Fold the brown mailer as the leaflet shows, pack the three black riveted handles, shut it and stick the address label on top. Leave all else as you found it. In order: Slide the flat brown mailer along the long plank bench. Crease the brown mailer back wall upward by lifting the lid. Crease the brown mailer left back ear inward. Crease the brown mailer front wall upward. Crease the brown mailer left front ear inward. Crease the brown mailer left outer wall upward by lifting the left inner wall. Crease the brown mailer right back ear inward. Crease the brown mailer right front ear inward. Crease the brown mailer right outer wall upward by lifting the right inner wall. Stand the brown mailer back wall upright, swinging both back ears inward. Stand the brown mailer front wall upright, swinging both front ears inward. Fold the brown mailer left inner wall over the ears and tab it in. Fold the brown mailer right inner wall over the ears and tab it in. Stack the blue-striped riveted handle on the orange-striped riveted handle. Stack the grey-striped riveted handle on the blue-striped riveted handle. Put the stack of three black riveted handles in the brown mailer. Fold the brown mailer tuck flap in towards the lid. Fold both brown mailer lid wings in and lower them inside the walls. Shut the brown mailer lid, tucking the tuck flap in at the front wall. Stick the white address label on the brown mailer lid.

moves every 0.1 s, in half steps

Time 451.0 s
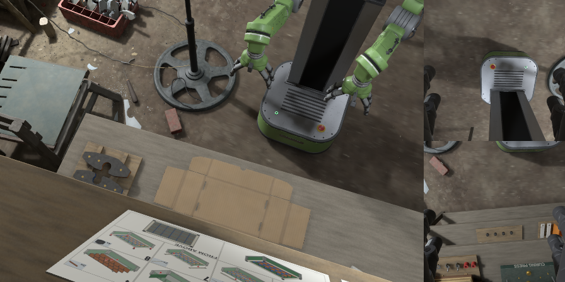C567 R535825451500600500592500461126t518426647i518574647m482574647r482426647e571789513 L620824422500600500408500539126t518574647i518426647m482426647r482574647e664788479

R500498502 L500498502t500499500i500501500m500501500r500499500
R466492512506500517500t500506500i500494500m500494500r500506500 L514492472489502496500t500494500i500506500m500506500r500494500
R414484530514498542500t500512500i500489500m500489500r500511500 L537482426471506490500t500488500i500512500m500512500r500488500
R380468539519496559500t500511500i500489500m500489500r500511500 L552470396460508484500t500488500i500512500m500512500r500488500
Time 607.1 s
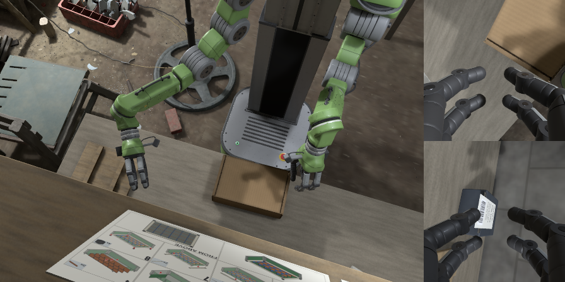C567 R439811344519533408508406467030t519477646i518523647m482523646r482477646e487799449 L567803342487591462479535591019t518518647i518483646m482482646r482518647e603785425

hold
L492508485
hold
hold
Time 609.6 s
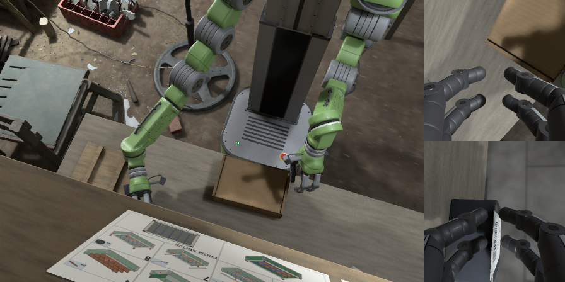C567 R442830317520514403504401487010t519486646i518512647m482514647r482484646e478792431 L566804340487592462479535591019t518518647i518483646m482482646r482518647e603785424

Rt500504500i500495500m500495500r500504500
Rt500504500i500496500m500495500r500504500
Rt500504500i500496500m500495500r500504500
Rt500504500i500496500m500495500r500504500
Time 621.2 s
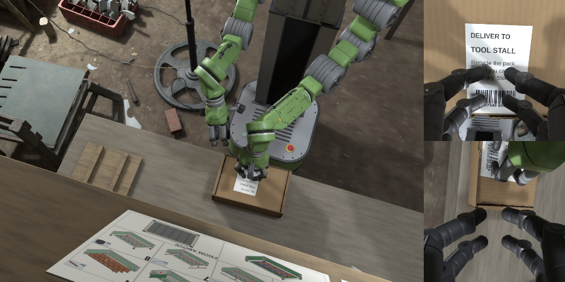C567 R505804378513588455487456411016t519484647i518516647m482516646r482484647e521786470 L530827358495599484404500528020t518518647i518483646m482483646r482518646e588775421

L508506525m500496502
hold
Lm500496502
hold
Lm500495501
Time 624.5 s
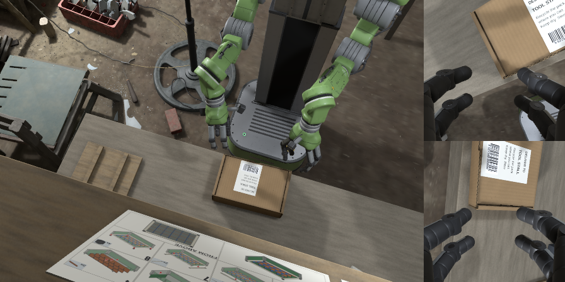C567 R505804378512588455487456411049t519467647i518533647m482533647r482467647e522786470 L566806360489592461430520568050t518533647i518467646m482466647r482533647e613781442

hold
hold
hold
hold
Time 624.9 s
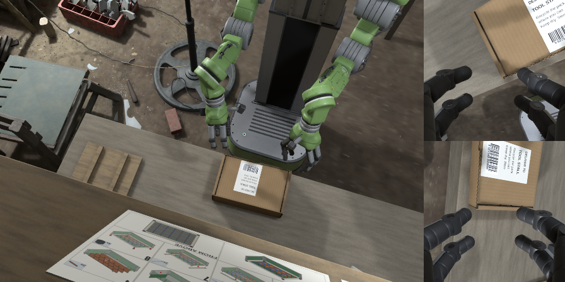C567 R505804378512588455487456411049t519467647i518533647m482533647r482467647e522786470 L566806360489592461430520568050t518533647i518467646m482466647r482533647e613781442

done
